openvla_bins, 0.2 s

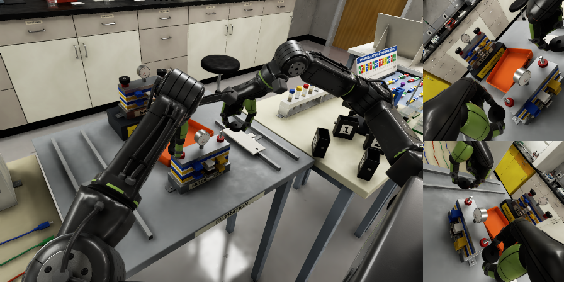R 66 -43 751, -7 80 59, -97 -19 14, 16, tips 15 25 124, 15 67 125, 7 45 63, -10 43 56, -22 42 51. L -87 14 654, -6 80 60, 36 58 -73, 17, tips 16 -24 124, 15 -66 125, 7 -45 62, -10 -43 56, -22 -42 51. Camera 564, 7 -80 -59

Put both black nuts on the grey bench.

156 139 132 127 144 139 3 128 128 128 128 128 128 128 128 128 128 128 128 128 128 128 118 151 112 128 133 132 3 128 128 128 128 128 128 128 128 128 128 128 128 128 128 128
